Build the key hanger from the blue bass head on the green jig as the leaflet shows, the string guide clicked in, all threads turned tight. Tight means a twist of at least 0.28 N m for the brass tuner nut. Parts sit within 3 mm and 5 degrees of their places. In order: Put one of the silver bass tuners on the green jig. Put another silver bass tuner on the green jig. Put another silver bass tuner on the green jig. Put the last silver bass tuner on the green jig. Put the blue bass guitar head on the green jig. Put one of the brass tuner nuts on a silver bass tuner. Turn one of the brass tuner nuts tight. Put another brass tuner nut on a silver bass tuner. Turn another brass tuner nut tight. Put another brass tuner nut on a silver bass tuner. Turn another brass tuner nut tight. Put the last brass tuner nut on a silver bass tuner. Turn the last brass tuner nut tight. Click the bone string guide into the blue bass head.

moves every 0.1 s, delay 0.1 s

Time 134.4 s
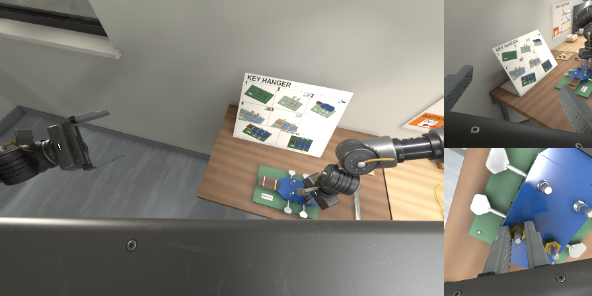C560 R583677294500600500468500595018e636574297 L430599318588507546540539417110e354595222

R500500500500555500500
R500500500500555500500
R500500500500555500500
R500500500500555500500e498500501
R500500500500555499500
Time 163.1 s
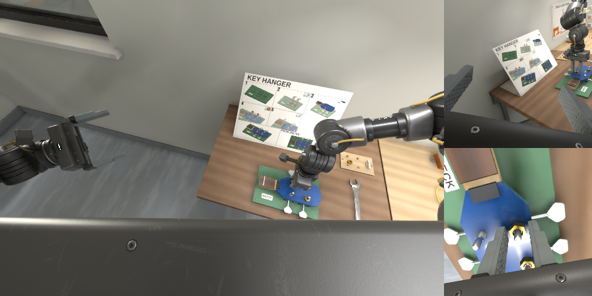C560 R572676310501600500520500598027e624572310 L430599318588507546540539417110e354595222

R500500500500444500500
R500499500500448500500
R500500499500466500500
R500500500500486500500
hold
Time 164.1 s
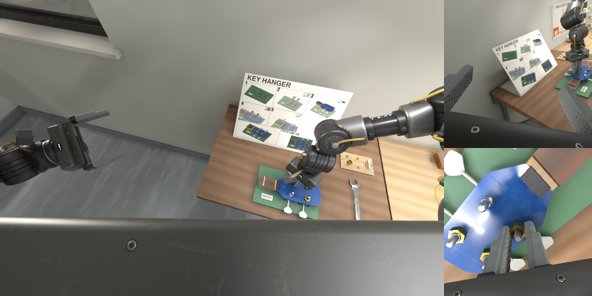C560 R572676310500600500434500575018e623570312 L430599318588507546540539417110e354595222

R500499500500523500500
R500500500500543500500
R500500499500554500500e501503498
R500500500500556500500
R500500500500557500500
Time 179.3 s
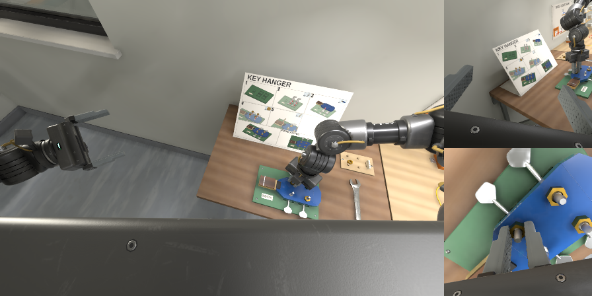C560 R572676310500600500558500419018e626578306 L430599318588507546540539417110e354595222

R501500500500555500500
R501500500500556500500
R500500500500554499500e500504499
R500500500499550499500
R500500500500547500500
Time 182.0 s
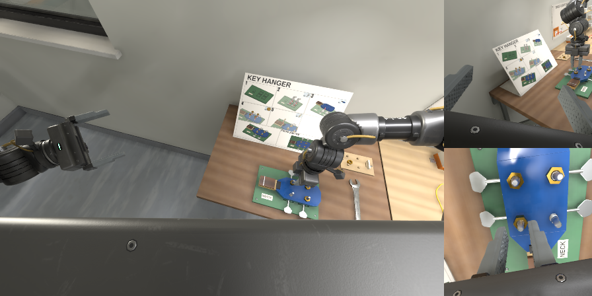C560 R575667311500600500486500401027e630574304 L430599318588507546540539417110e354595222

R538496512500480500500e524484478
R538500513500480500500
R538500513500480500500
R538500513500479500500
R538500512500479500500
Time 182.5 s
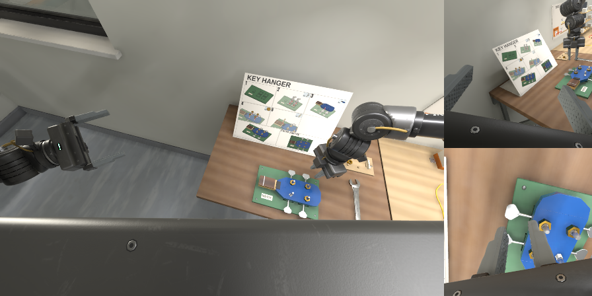C560 R593665317500600500521500402027e641567293 L430599318588507546540539417110e353595222

R539500513500480500500
R539500513501480500500
R538500513501479500500
R538500513500479500500
R538499513500479500500
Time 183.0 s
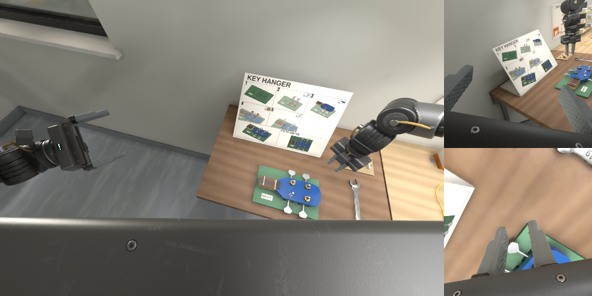C560 R613665324500600500555500416027e647563285 L430599318588507546540539417110e353595222

R537499512500480500500e503492497
R538500512500480500500
R538500514501480500500
R538501512500479499500
R536504512500480499500
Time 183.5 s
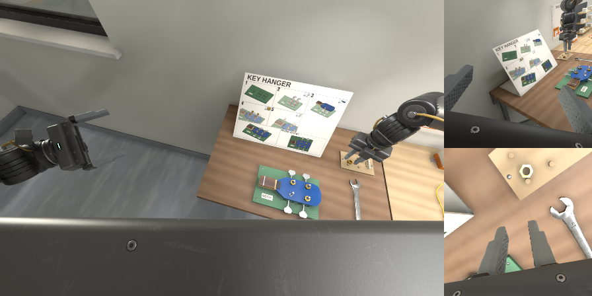C560 R633664330499600500581500441027e649560283 L430599318588507546540539417110e353595222

R526515509500483500500
R515525505500487500500
R506520502501493500500
hold
hold
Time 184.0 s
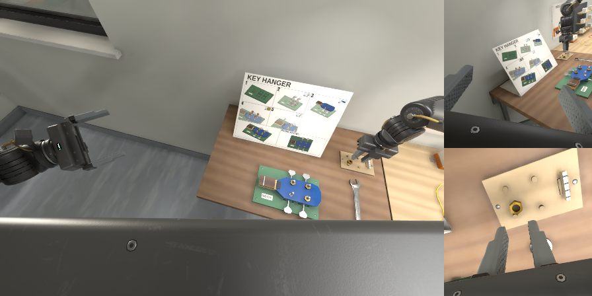C560 R644672334499600499594500465027e646564286 L430599318588507546540539417110e353594222

R500500499500500499500
hold
hold
R500500500
R500501501
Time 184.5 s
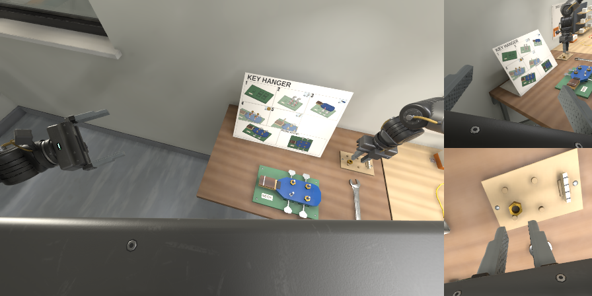C560 R645672334500600500594500465027e646564286 L430599318588507546540539417110e353595222

R501510504
R501520508
R501524508
R501522506
R501518502
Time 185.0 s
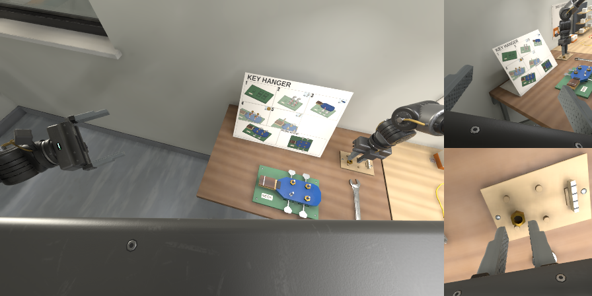C560 R645679337500600500594500465027e643569290 L430599318588507546540539417110e353595222

R500514500
R500507499
hold
hold
R500500500500500500473
hold
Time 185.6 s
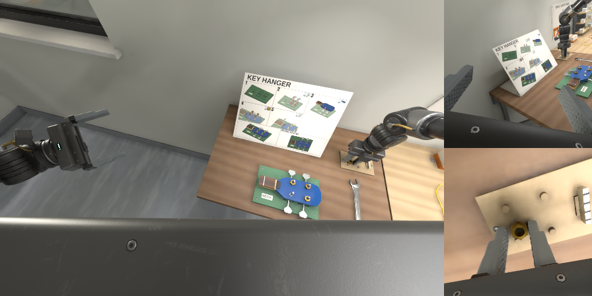C560 R645685337500600500594500465027e641573292 L430599318588507546540539417110e353595222

hold
hold
hold
hold
hold
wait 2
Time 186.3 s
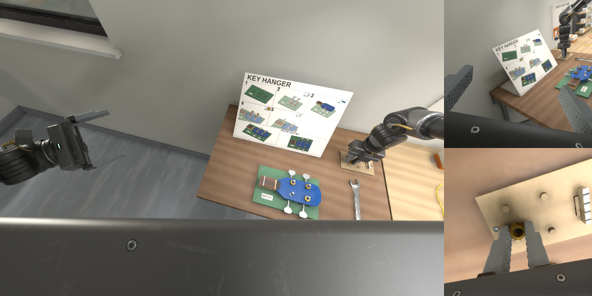C560 R645685337500600500594500465018e640573292 L430599318588507546540539417110e353595222

hold
R500484500500497500500
R500468500500494500500
R499457500500492501500
R496457497500491501500
R487463493500487500500e511474489
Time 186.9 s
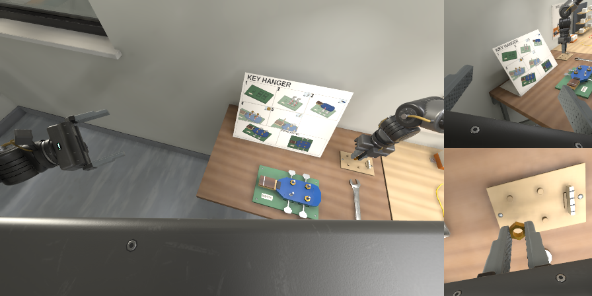C560 R645672337500600500596500473018e644566289 L430599318588507546540539417110e353595222

R477472488499483500500
R469485484499481500500
R465495482499481500500
R463500481500481501500
R463500481500481501500
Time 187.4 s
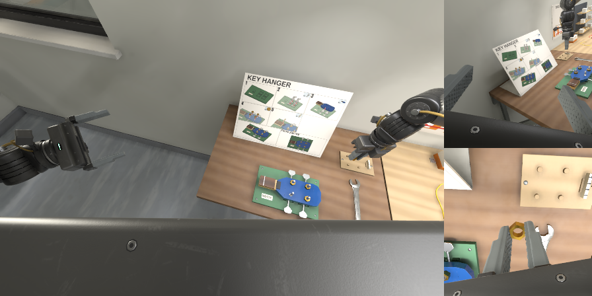C560 R631662330501600500600499503018e649557284 L430599318588507546540539417110e354595222

R463500481500481501500
R463500481499480500500
R463500481499481500500
R463500481500481500500e494499511
R463500481500481501500e493500512
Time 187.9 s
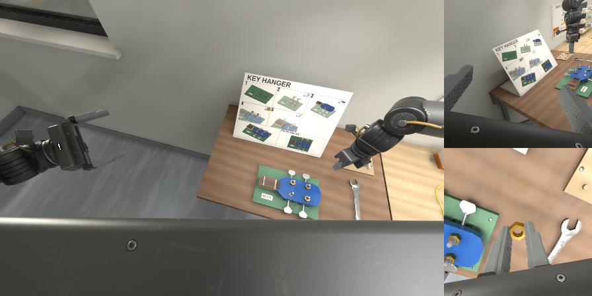C560 R612662320500600500593500537018e648558285 L430599318588507546540539417110e353595222

R463500481500481501500
R463500481499481500500
R463500481500481500500
R463500481500481500500
R463500481499481501500
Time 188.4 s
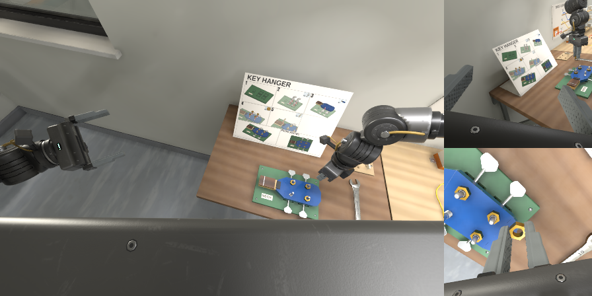C560 R593662310500600500575500566018e643560293 L430599318588507546540539417110e353595222

R463500481499481501500
R463500481500481500500
R463501481500481500500e467509532
R465503483500481500500
R475510487500485500500
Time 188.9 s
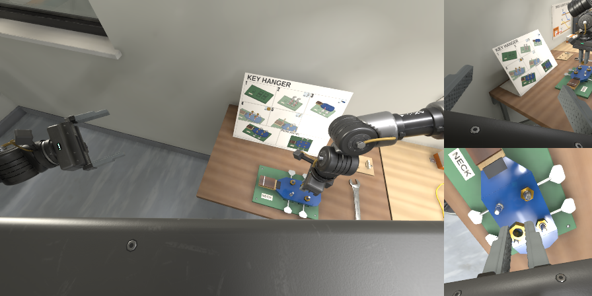C560 R574663301500600500548500588018e630565307 L430599318588507546540539417110e353595222

R486517492500487500500
R495513497500477501500
R500505499500463501500
R501500500500456500500e499499501
R500500500500454500500
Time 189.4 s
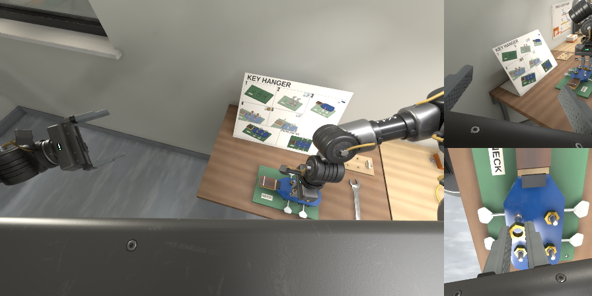C560 R569667298499600500512500599018e622571311 L430599318588507546540539417110e353595222

R499500500500454500500
R500500500500457500500
R501500500500473500500
R501500500500490500500
hold
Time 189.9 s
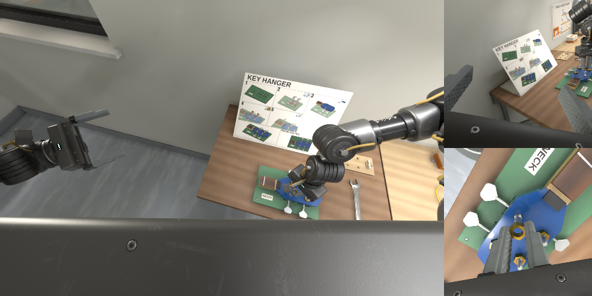C560 R569667298500600500443500582018e623571312 L430599318588507546540539417110e353595222

hold
R500499500500500500500
R500502500e498499501
R500507500
R500511500
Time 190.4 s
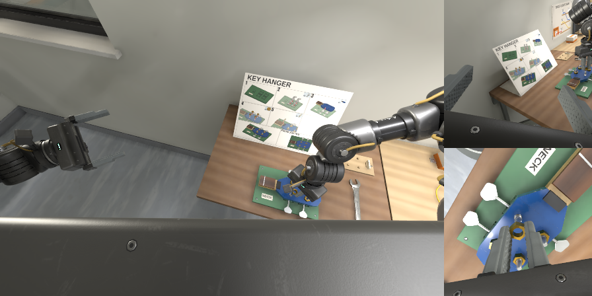C560 R569668298500600500442500582018e622571312 L430599318588507546540539417110e354595222

R500512499
R500513500
R501513500
R500510500
hold
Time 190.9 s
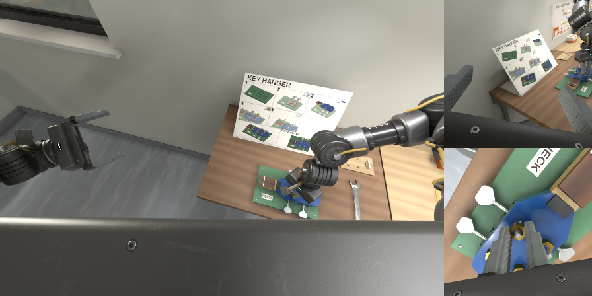C560 R569675298500600500443500582018e622575310 L430599318588507546540539417110e354595222

hold
hold
R500502500500523500500
R500502500500546500500
R500502500500557500500e499503499
R500502500500559500500
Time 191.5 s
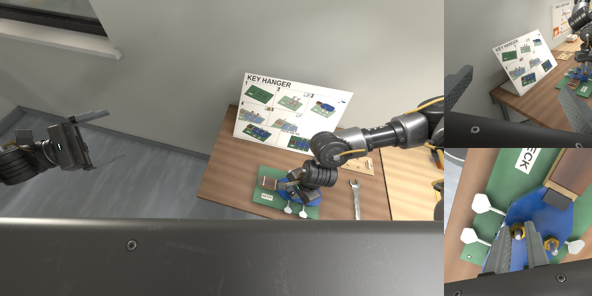C560 R569675298500600500469500595018e623577310 L430599318588507546540539417110e354595222

R500502500500560500500
R500502500500560500500
R500501500500560500500e500502499
R500501500500559500500
R500501500500559500500
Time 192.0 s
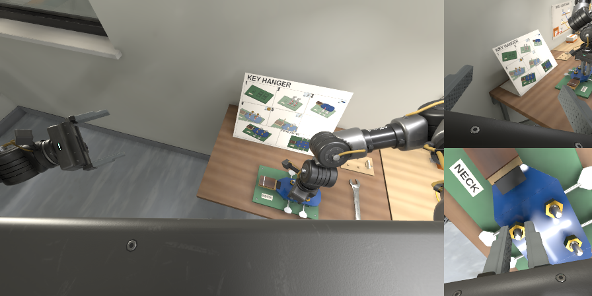C560 R569675298500600500567500574018e623578309 L430599318588507546540539417110e354595222

R500501500500559500500
R500501500500559500500e500502499
R500501500500559500500
R500501500500560500500
R500501500500559500500e501502499
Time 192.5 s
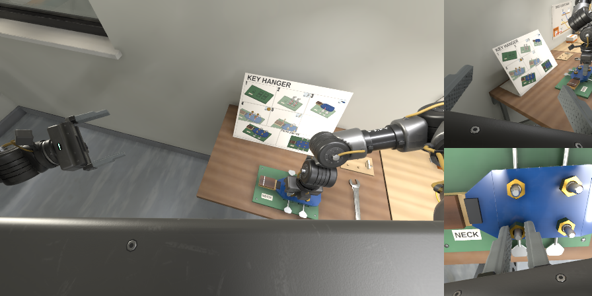C560 R569675298500600500598500479018e624579308 L430599318588507546540539417110e354595222

R500501500500560500500
R500501500500559500500
R500501500500559500500
R500501500500559500500e501502499
R500501500500559500500
